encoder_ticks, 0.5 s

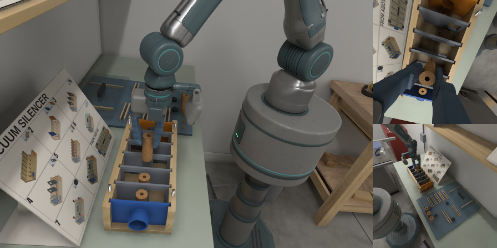R joints -37 33 109 0 37 -61, 445 313 180, 0 0 -100, -99 -14 0, 29. Torso joints 320. Base. Camera 353 820 621, 2 -81 -58, -98 -12 14
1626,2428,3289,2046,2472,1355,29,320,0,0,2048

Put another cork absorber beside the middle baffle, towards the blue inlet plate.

1626,2475,3291,2045,2424,1356,0,320,0,0,2048
